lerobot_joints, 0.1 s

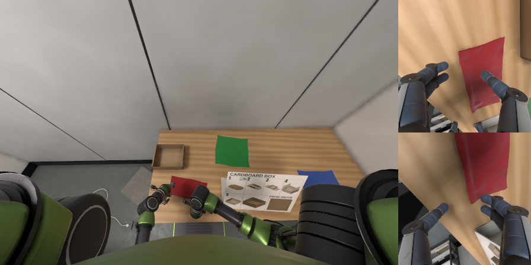R joints -60 -20 108 25 -92 80, 191 -1 68, 24 -8 -97, 91 -33 25, 60, tips 0 -39 146, 12 38 147, -12 38 147. L joints 7 -43 115 45 -38 116, 258 183 69, 14 -7 -99, 87 -46 16, 59, tips 0 39 145, 12 -38 147, -12 -37 146. Torso joints 757. Base. Camera 102 0 971, 56 0 -83, -1 -100 0
{"right_j1.pos": -60.4, "right_j2.pos": -20.1, "right_j3.pos": 107.7, "right_j4.pos": 25.2, "right_j5.pos": -91.7, "right_j6.pos": 80.4, "right_grip.pos": 47, "right_thumb_x.pos": 0.0, "right_thumb_y.pos": -39.2, "right_thumb_z.pos": 145.9, "right_index_x.pos": 11.5, "right_index_y.pos": 37.6, "right_index_z.pos": 146.7, "right_middle_x.pos": -11.5, "right_middle_y.pos": 37.7, "right_middle_z.pos": 146.7, "left_j1.pos": 7.3, "left_j2.pos": -43.1, "left_j3.pos": 115.2, "left_j4.pos": 45.3, "left_j5.pos": -37.8, "left_j6.pos": 116.5, "left_grip.pos": 47, "left_thumb_x.pos": 0.0, "left_thumb_y.pos": 38.9, "left_thumb_z.pos": 145.4, "left_index_x.pos": 11.5, "left_index_y.pos": -37.9, "left_index_z.pos": 146.7, "left_middle_x.pos": -11.5, "left_middle_y.pos": -37.3, "left_middle_z.pos": 146.3, "t1.pos": 756.7, "forward.pos": 0.0, "left.pos": 0.0, "turn_left.pos": 0.0}

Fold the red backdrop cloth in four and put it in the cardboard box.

{"right_j1.pos": -60.1, "right_j2.pos": -20.3, "right_j3.pos": 108.2, "right_j4.pos": 25.8, "right_j5.pos": -91.6, "right_j6.pos": 81.5, "right_grip.pos": 48, "right_thumb_x.pos": 0.0, "right_thumb_y.pos": -39.5, "right_thumb_z.pos": 145.9, "right_index_x.pos": 11.5, "right_index_y.pos": 38.4, "right_index_z.pos": 146.6, "right_middle_x.pos": -11.5, "right_middle_y.pos": 38.5, "right_middle_z.pos": 146.6, "left_j1.pos": 6.6, "left_j2.pos": -42.6, "left_j3.pos": 115.6, "left_j4.pos": 44.1, "left_j5.pos": -38.5, "left_j6.pos": 117.9, "left_grip.pos": 48, "left_thumb_x.pos": 0.0, "left_thumb_y.pos": 39.2, "left_thumb_z.pos": 145.4, "left_index_x.pos": 11.5, "left_index_y.pos": -38.4, "left_index_z.pos": 146.6, "left_middle_x.pos": -11.5, "left_middle_y.pos": -37.7, "left_middle_z.pos": 146.3, "t1.pos": 756.6, "forward.pos": -0.1, "left.pos": 0.0, "turn_left.pos": 0.0}
